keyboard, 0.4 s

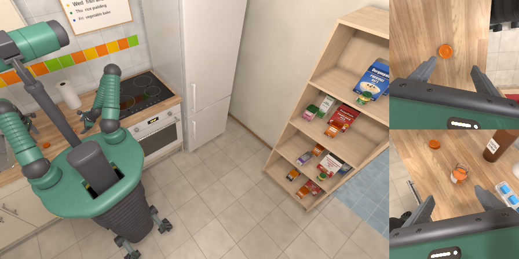R -836 1108 994, -71 70 9, -24 -36 90, 92. L -1106 1089 877, 0 100 0, 33 0 -94, 80. Base. Camera 1226, 0 76 66, 100 0 0

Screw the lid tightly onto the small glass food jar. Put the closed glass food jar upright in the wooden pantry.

R> a25 f43 w10 k16 e13 j19 L> a4 f37 w22 q14
